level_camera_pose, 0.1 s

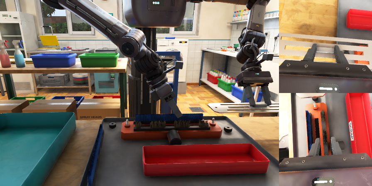R 133 260 591, 53 85 -3, 2 -5 -100, 30. L 450 240 629, 2 79 -61, -100 0 -4, 49. Base. Camera 366, 0 31 95, 100 0 0
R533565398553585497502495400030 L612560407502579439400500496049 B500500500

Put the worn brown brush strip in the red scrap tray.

R539566398557582502504499400030 L617560408503579439400500496039
